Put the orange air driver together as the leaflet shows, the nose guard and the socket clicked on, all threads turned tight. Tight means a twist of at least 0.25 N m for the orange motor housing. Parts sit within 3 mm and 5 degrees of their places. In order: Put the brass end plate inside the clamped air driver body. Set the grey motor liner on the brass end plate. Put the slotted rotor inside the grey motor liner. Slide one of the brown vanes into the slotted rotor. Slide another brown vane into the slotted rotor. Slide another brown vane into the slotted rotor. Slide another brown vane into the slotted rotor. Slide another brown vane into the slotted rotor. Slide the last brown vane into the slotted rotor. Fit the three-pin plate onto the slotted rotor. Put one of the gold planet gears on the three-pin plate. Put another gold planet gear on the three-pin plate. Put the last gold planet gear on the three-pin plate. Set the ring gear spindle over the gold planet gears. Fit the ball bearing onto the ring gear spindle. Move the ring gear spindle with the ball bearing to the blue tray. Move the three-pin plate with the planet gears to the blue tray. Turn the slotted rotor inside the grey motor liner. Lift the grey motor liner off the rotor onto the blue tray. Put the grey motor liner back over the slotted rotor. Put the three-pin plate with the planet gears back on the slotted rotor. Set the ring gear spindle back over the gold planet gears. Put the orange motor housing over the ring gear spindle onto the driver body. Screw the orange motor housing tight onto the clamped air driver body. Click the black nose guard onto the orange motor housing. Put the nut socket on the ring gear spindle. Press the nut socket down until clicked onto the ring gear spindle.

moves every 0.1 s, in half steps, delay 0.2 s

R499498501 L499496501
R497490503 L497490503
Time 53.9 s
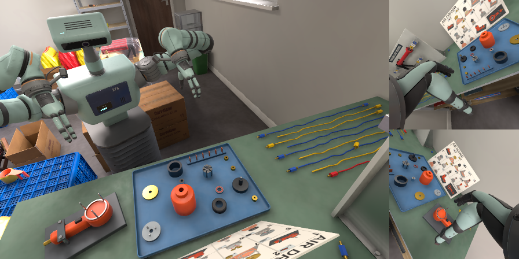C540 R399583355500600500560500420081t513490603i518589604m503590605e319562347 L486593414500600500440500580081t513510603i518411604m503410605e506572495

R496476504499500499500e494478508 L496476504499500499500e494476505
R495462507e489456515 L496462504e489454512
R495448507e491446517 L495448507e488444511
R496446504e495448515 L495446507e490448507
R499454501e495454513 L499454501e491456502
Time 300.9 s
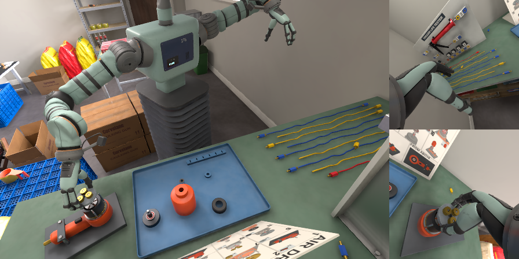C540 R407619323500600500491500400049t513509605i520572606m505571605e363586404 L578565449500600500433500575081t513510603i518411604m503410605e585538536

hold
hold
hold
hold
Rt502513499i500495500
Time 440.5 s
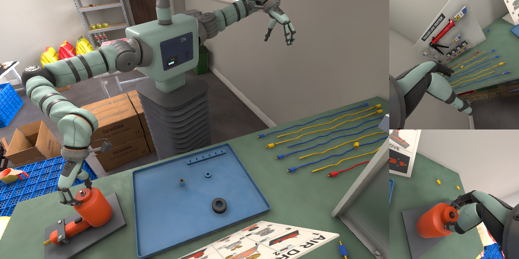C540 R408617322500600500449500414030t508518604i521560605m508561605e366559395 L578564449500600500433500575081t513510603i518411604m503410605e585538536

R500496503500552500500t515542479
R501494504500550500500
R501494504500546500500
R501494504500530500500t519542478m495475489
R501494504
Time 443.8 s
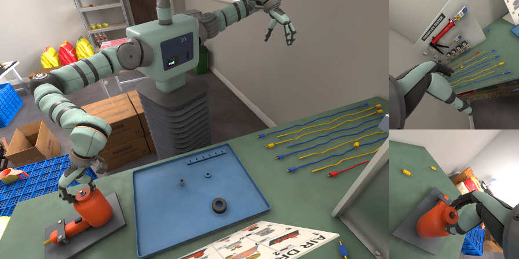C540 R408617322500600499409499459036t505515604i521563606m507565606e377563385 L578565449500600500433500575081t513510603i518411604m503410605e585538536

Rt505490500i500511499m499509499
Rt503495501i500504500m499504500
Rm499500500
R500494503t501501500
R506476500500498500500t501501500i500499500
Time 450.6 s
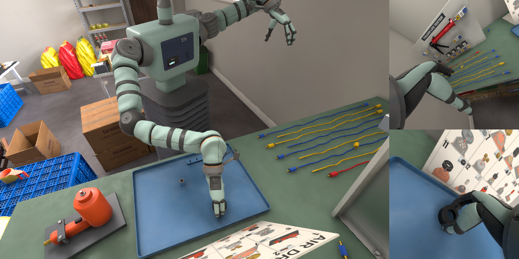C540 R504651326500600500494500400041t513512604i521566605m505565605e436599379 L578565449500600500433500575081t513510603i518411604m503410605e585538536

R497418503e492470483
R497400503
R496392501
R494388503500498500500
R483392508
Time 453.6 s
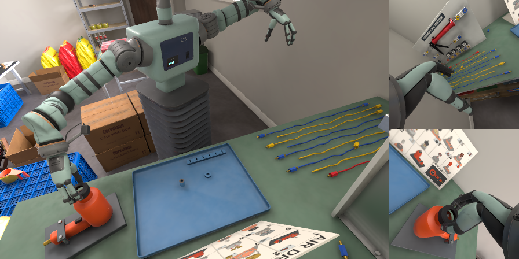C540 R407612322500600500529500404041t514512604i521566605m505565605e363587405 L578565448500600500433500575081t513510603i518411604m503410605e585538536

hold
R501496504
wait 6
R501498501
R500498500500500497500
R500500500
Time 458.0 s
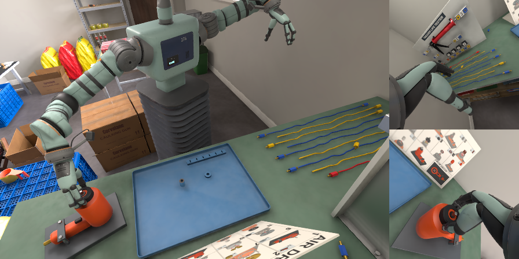C540 R408618322501600499528498404039t511513604i518565605m506564604e364591406 L579565450500600500433500575081t513510603i518411604m503410605e585538536

hold
hold
hold
R499496501t506546480i499475493m498477492
R499494501t504539486i499479495m499480494
R500492503t503534489i499482496m499483495
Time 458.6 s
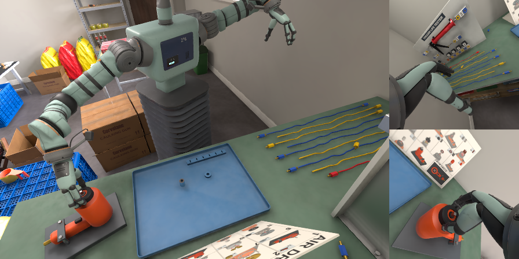C540 R407617322501600500528499404039t512513604i518565605m506564604e363590406 L578565449500600500433500575081t513510603i518411604m503410605e585538536

R500490503t503531492i499483497m500485496
Rt502528493i499485497m500486496
Rt502527494m500487497
Rt502526494i498487497m500488497
Rt501525495i498487498m499489497
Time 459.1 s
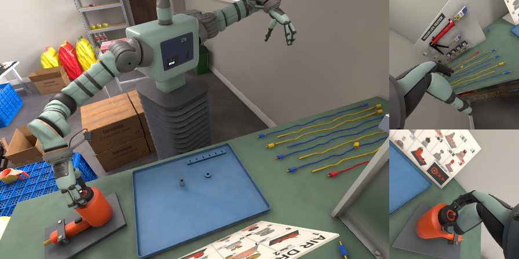C540 R407617322501600500529500404040t512511605i520565605m506564605e363590406 L578565448500600500433500575081t513510603i518411604m503410605e585538536

R501494504t501524495i498488498
hold
Rm500489497
hold
R500496503
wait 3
Rt501523495
R500494503t500511499i500494499m500495499
R498490504t500499500i500501500m500500501
Rm500501500
Rt500499500i500502500m500502500
Rt500498500i500502500m500502499
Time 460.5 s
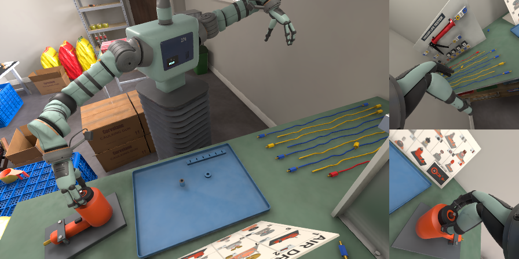C540 R407617322501600500529500404042t512510605i520565606m505564606e363590406 L578565448500600500433500575081t513510603i518411604m503410605e585538536

Rt500497500i500503500m500503500
R500496503t500494500i500508500m500508500
Rt501496500i500506500m500507500
Ri500503500
Rt501500500
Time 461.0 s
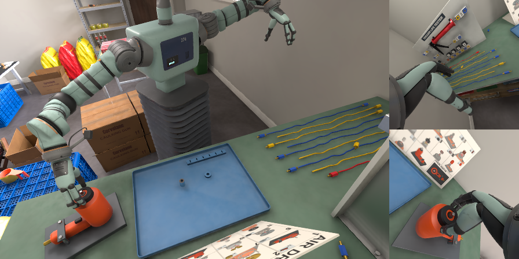C540 R407616322501600500529500404051t512507605i520570606m505569606e363589406 L578565449500600500433500575081t513510603i518411604m503410605e585538536

R500486503
R500470503
R500460503
R500458503m500499500
R500470503
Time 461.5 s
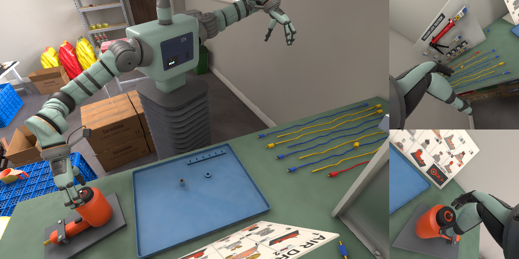C540 R407614322501600500529500404057t513505605i520574606m505574606e363588405 L578565449500600500433500575081t513510603i518411604m503410605e585538536

R500484503
hold
hold
R501496504i500501500
R515484511500496500500t500505500i500495500m500494500
R535470517500490500500t500511500i500490500m500488500
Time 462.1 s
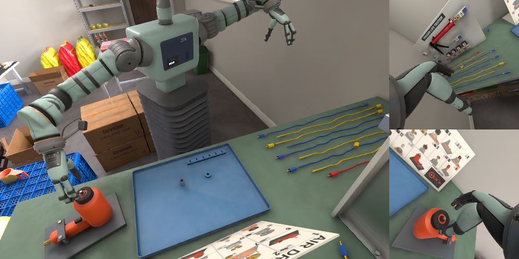C540 R407608322501600500529500404056t513505605i520574606m505573606e362584404 L578565449500600500433500575081t513510603i518411604m503410605e585538536

R560472527500484500500t500511500i500490500m500488500
R580482535500482500500t500510500i500491500m500494500
R591488541500480500500t500503500m500496500e515486475
R596494543500478500500t500503500e518488473
R597496544500476500500t500503499i500497499m500496499e521486470
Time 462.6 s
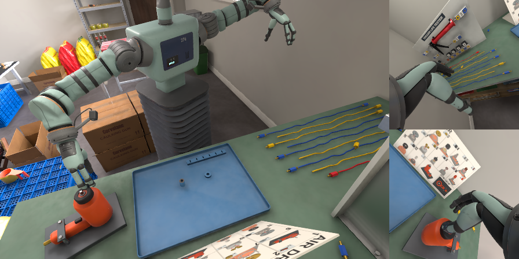C540 R420603327501600500538500408035t513515605i520564606m505562606e363580401 L578565449500600500433500575081t513510603i518411604m503410605e585538536

R597496544501476499500t500502500i500499500m500499500e524482467
R597496544500476497500e533484462
R597498544499476499500m500501500e539490459
R596508543500478500500e546504458
R590522540501478499500
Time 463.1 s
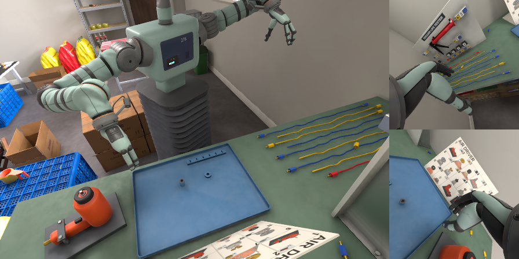C540 R446603339500600500557500418028t513519605i520560606m505559605e369575393 L578565449500600500433500575081t513510603i518411604m503410605e585538536

R576548533500480497500
R557572527500482497500
R535588517500486497500
R515596508499488499500
R504596504499488499500e513570526
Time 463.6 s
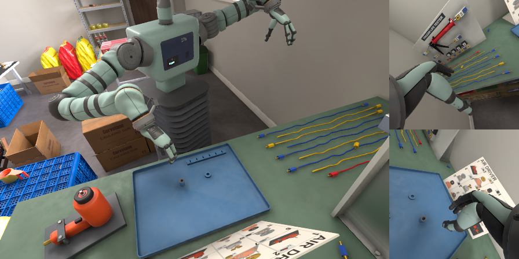C540 R468614348500600500572501431029t513518605i520560606m505560605e381583385 L578565449500600500433500575081t513510603i518411604m503410605e585538536

R500588503500490500500
R500570503500494500500
R499548501
R499526501
hold
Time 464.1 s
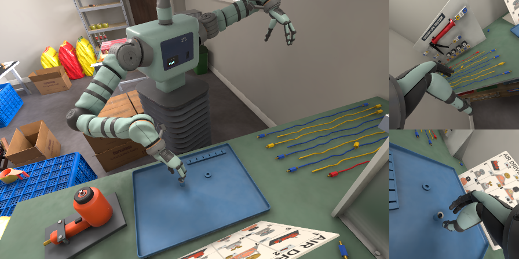C540 R470639349500600500578500438029t513518605i520560606m505560605e384599391 L578565449500600500433500575081t513510603i518411604m503410605e585538536

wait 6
R499496501
hold
hold
R508510503
R518524505
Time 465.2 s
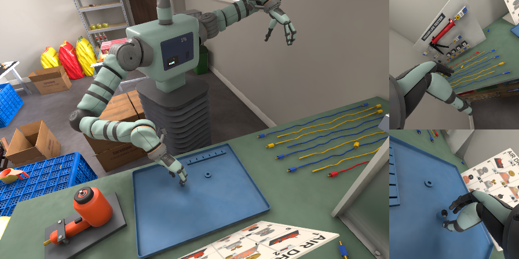C540 R470642349500600500578500438029t513518605i520560606m505560605e384601392 L578565449500600500433500575081t513510603i518411604m503410605e585538536

R513526505
R503520503
hold
R499500501
hold
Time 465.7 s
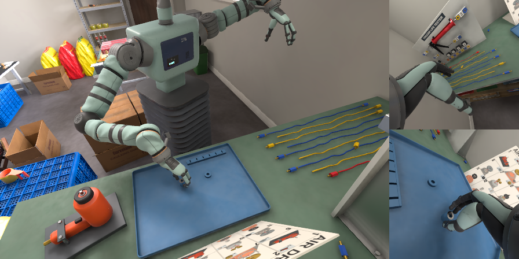C540 R473648349500600500578500438029t513518605i520560606m505560605e387605393 L578565449500600500433500575081t513510603i518411604m503410605e585538536

hold
Rt500504500i500496500m500497500
Rt500506500i500494500m500495500
Rt500506500i500493500
Rt500506500i500493500m500495500
Rt499505500i500493500m500495500
Rt499505500i500493500m500495500
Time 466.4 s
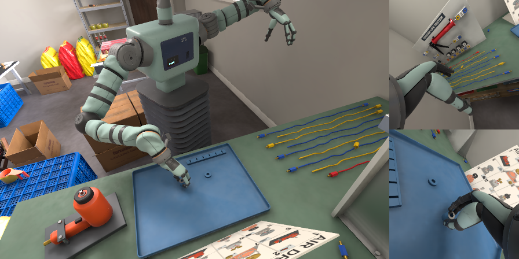C540 R473648349500600500578500438020t513523605i520555606m505556605e387605393 L578565449500600500433500575081t513510603i518411604m503410605e585538536

Rt500500499i500499499m500495500
Rt501503499i500498499m500499500
Rt502510497i499494498m500498499
Rt502517495i498491497m500496497
Rt501515496
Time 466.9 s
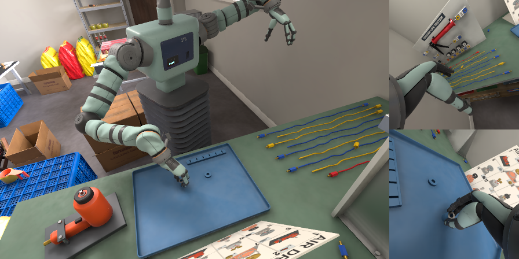C540 R473648349500600500578500438014t512524605i521551606m505551606e387605393 L578565449500600500433500575081t513510603i518411604m503410605e585538536

Ri498491497m500495498
hold
Rt503514496
Ri498491497m500494497
R500492503
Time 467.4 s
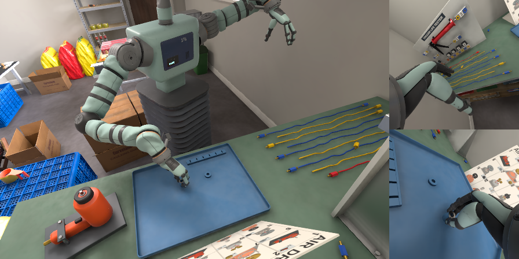C540 R473648349500600500578500438011t511527605i521550606m505551605e387605393 L578565449500600500433500575081t513510603i518411604m503410605e585538536

R500472503t504515495
R499446501500502500500
R499420501500506500500i498490497m499494497
R499402501500508500500t504516495m499493497e498458474
R500394503500510500500
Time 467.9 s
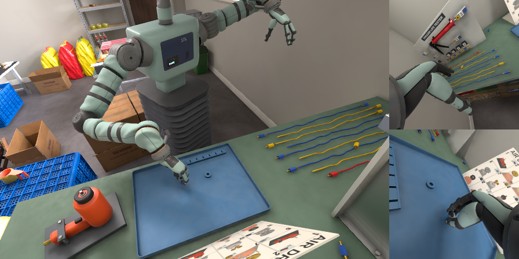C540 R473643349500600500578500437010t511527605i521550606m506551605e386602392 L578565449500600500433500575081t513510603i518411604m503410605e585538536

R499392501500510500500t504517494i497489496
R490392498500510500500
R478396493500512500500
R453412484500514500500e473434497
R428430474500516500500e458448516
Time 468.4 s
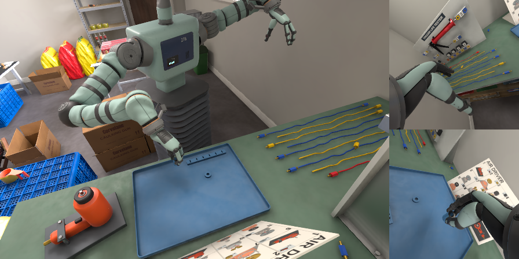C540 R472615349500600500572500430010t512528604i522549606m505551605e385586384 L578565449500600500433500575081t513510603i518411604m503410605e585538536

R412456466500520500500e449462530
R403478461500522500500e449480539
R400492461500522500500e454504542
R399498460500522503500e464518538
R399500460500522503500
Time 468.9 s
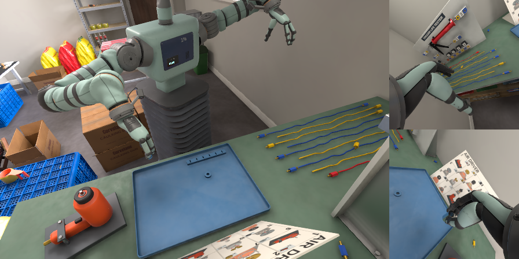C540 R453599341501600500559499419010t512528604i521549606m505551605e373574389 L578565449500600500433500575081t513510603i518411604m503410605e585538536

R399500460499522501500
R397502461499522501500
R397504461500522503500
R404510463500520503500
R417520468500518503500t505517494i496488495e496524514
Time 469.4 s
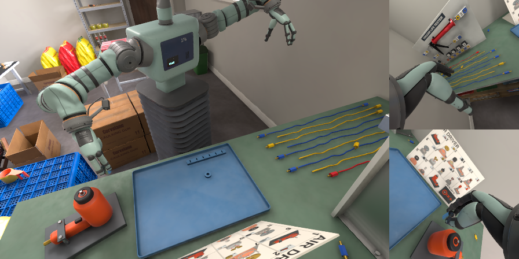C540 R425599330501600500542499409010t512528604i521549606m505551605e364579399 L578565449500600500433500575081t513510603i518411604m503410605e585538536

R444530480499512501500
R472534493499506501500
R489522499
hold
R500498503500502500500
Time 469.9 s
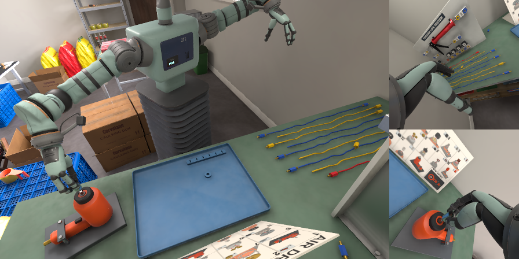C540 R408605322500600500530500404010t512528604i520550606m505551605e363585404 L578565448500600500433500575081t513510603i518411604m503410605e585538536

R500498503
hold
hold
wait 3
R500496506
hold
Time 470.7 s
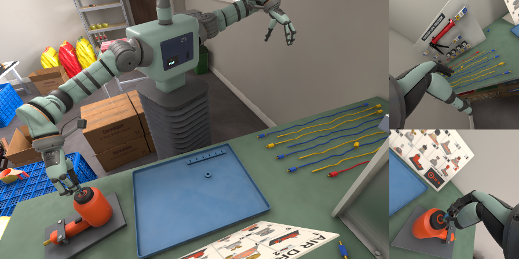C540 R407606322500600500529500404010t513528605i520550606m505550605e363585404 L578565449500600500433500575081t513510603i518411604m503410605e585538536

R500496503
Rt503517494
hold
hold
hold
hold
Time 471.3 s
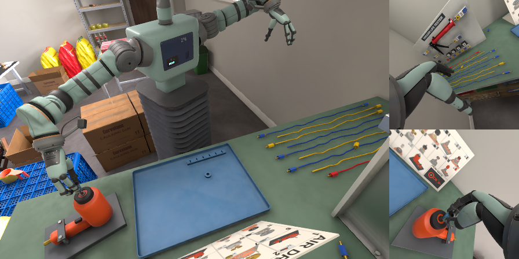C540 R407606322500600500529500404010t513528604i520550606m505550605e363585404 L578565449500600500433500575081t513510603i518411604m503410605e585538536

R500498503497500494500
R500500503496500490500
R501502504496500493500
R503502503
R500502503
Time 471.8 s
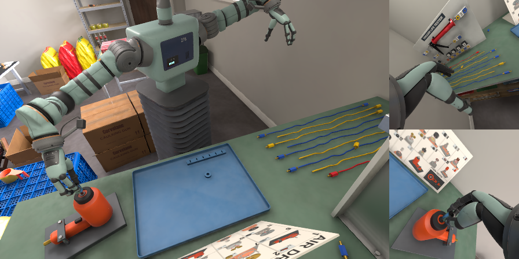C540 R407607322505600498528497404010t512528604i520550606m505550605e363587405 L578565449500600500433500575081t513510603i518411604m503410605e585538536

R500502503t502517494
R500500503
R500500503
R500504503
R500506503
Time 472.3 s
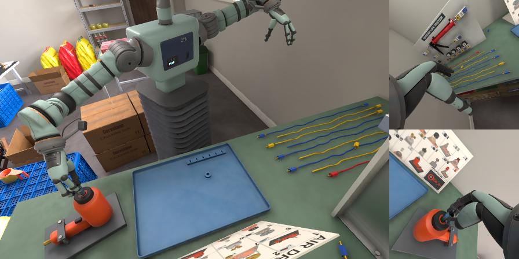C540 R408608322505600498528496404010t511528604i520550606m505551605e363589406 L578565449500600500433500575081t513510603i518411604m503410605e585538536

R500506503
hold
hold
Rt504519493i498487495m500492497
Rt505521492i498486494m500491496
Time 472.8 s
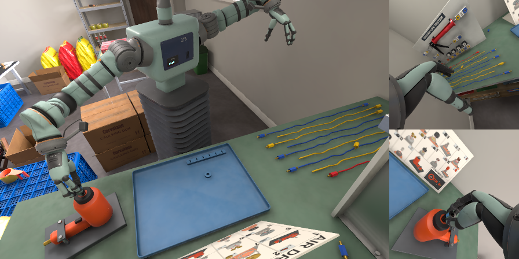C540 R408609322505600497529496404010t511528604i520549606m505551605e363590406 L578565449500600500433500575081t513510603i518411604m503410605e585538536

R499504501m500490496
R499506501
R500508503t505522492
R500510503
hold
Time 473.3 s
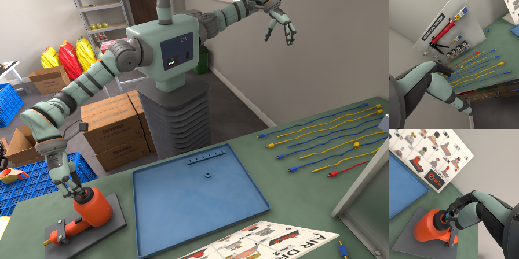C540 R408609322505600497528496404009t511528604i522548605m505551605e363590406 L578565449500600500433500575081t513510603i518411604m503410605e585538536

hold
R497504503
R497500503
R499498501
R499496501t506521492i495487495
hold
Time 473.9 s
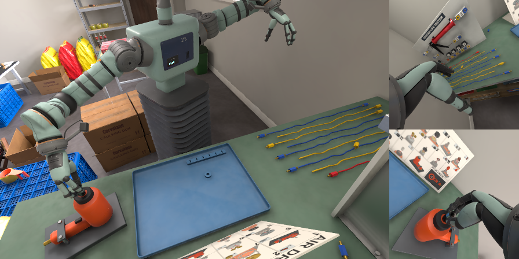C540 R408610322505600497529496404009t511528604i522548605m505551605e363590406 L578565449500600500433500575081t513510603i518411604m503410605e585538536

hold
Rt505517494i498489496m500492496
Rt502506499i500496499m500497499
Rt500499500i501500500m500501500
R500496503t500499500i500501500m500502500
Rt500498500i500502500m500502500
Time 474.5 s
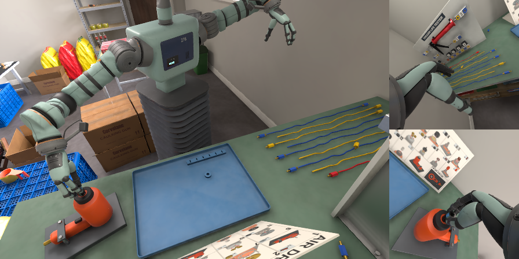C540 R408609322505600498529496404012t511526605i520550606m505552605e363590406 L578565449500600500433500575081t513510603i518411604m503410605e585538536

Rt500498500i500502500m500503500
Rt501495500i500507499m500506500
Rt501494500i500509499m500508500
Rt502495500i500507499m501505500
Ri500503500m501501500
hold
Rm500499500
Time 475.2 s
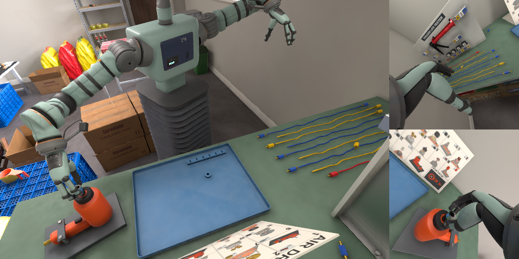C540 R408609322505600498528496404027t512520605i520559605m505560605e363589406 L578565449500600500433500575081t513510603i518411604m503410605e585538536

hold
R500486503
R500476503
R500474503
R497472503501500501500
R491466505503500506500
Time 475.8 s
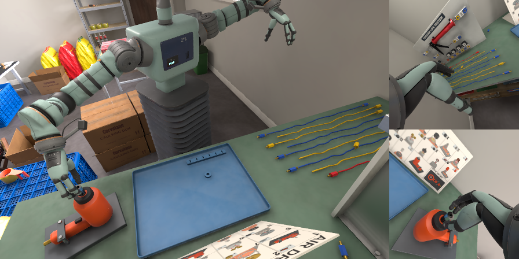C540 R408607322505600498529496404028t513519605i520559605m505559605e363588406 L578565449500600500433500575081t513510603i518411604m503410605e585538536

R485464508504500510500
R490476507
hold
R499496501
hold
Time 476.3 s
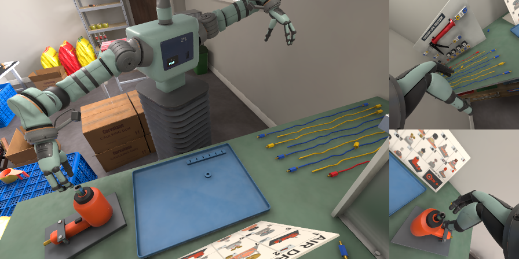C540 R405600323500600500529500404028t513519605i520559605m505559605e362582404 L578565449500600500433500575081t513510603i518411604m503410605e585538536

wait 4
Rt504502500i500503500m500501500
Rt524513498i501519500m500511503
Rt540530487i502538494m500535502
Rt540545473i502553479m499551494
Rt519552463i501540479m498553482
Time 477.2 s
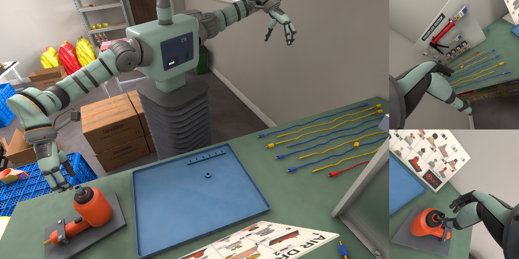C540 R405600323500600500529500404030t526525605i521570606m505565607e362582404 L578565449500600500433500575081t513510603i518411604m503410605e585538536

Rt497545466i500522485
Rt487528479i500507493m499517487
Rt491512492i500505494m500508492
Rt494503500m500506494
R503504500494500500500t497501500
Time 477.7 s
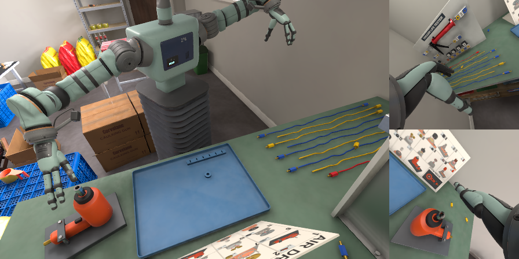C540 R405600323500600500529500404022t550586562i522617585m504624591e362582404 L578565449500600500433500575081t513510603i518411604m503410605e585538536

R506518497485500495500t498501500
R507528493478500493500e512566522
R507532493475500493500
R510532493475500493500
R510534493475500493500
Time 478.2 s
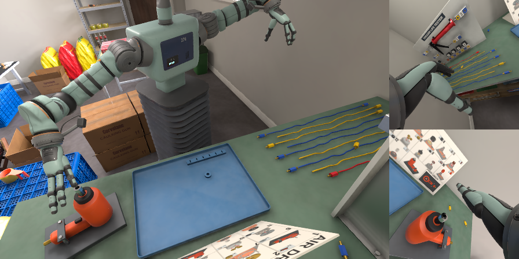C540 R407605321504599488528487405025t547587562i523620581m504629586e363590407 L578565449500600500433500575081t513510603i518411604m503410605e585538536

R509534495475500493500
R509532495475500493500
R509532492475500493500
R509532492475500493500
R506528495482500495500
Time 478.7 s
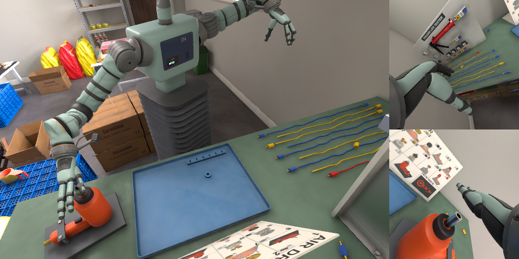C540 R410615318510593465527463411025t547587562i523620581m504629586e368607415 L578565449500600500433500575081t513510603i518411604m503410605e585538536

R501522499492500497500
R500514503
R500508503
R499506501
R500506503
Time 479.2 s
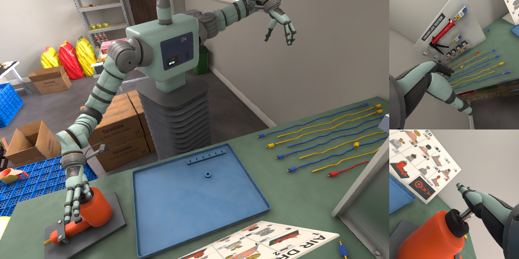C540 R411622316514588455525453415025t547587562i523620581m504629586e373615421 L578565449500600500433500575081t513510603i518411604m503410605e585538536

R500506503
R500504503
R500504503
R498506504
R497510503
